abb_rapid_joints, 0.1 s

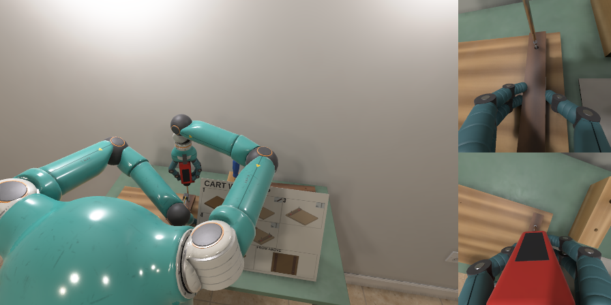R joints 95 34 -68 91 -94 93 -39, 472 -5 183, 5 1 -100, 41 -91 1, 35, tips 0 -26 145, 12 26 146, -12 26 146. L joints 95 15 -100 109 -131 97 33, 386 -15 39, 57 22 -80, 9 -98 -20, 28, tips 0 24 145, 12 -20 146, -12 -24 147. Torso joints 469. Base. Camera -265 -321 886, 79 16 -60, 23 -97 3
T_ROB_R: MoveAbsJ [95.4,34.2,-67.6,90.7,-93.9,93.0,-38.5], vmax, fine, tool0;
T_ROB_R: g_MoveTo 35.2;
T_ROB_R: Set_thumb [0.0,-26.3,145.2];
T_ROB_R: Set_index [11.5,25.9,145.6];
T_ROB_R: Set_middle [-11.5,26.0,145.7];
T_ROB_L: MoveAbsJ [95.2,14.8,-100.0,109.1,-130.5,97.0,33.0], vmax, fine, tool0;
T_ROB_L: g_MoveTo 28.1;
T_ROB_L: Set_thumb [0.0,23.5,145.0];
T_ROB_L: Set_index [11.5,-19.7,146.5];
T_ROB_L: Set_middle [-11.5,-23.6,146.5];
Set_torso [468.7];
Set_base [0.0,0.0,0.0];

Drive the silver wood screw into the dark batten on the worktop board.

T_ROB_R: MoveAbsJ [95.2,34.1,-67.9,90.5,-94.0,92.9,-38.7], vmax, fine, tool0;
T_ROB_R: g_MoveTo 20.3;
T_ROB_R: Set_thumb [0.0,6.5,130.8];
T_ROB_R: Set_index [11.5,-3.2,134.3];
T_ROB_R: Set_middle [-11.5,-3.1,134.3];
T_ROB_L: MoveAbsJ [95.2,14.8,-100.2,108.7,-130.3,96.7,32.7], vmax, fine, tool0;
T_ROB_L: g_MoveTo 13.0;
T_ROB_L: Set_thumb [0.0,11.1,141.7];
T_ROB_L: Set_index [11.5,-2.6,139.6];
T_ROB_L: Set_middle [-11.5,-10.8,142.7];
Set_torso [467.8];
Set_base [-0.1,0.0,0.0];
